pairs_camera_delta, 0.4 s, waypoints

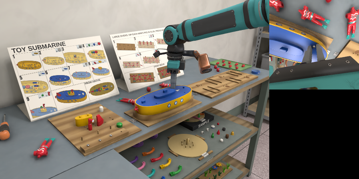R 173 -20 1087, 1 93 37, 28 -36 89, 16. Base. Camera 460, -1 -93 -38

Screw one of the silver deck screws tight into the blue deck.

position x=-2 y=+0 z=+1 rotation rx=-0.1 ry=-53.4 rz=-21.2 | base forward=+0 left=+0 turn_left=+0.0
